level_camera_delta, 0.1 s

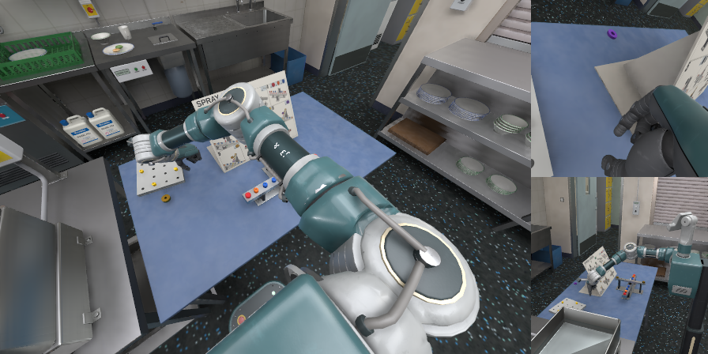R -304 559 461, 1 100 1, 39 -2 92, 14, tips 15 26 124, 15 67 125, 6 44 74, -10 40 66, -22 39 60. Base. Head -35 54. Camera 650, 0 82 58, 100 0 0

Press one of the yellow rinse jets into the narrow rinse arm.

R500500500500500500501t499500500i500500500m500499499r500501500l501501499 B500500500
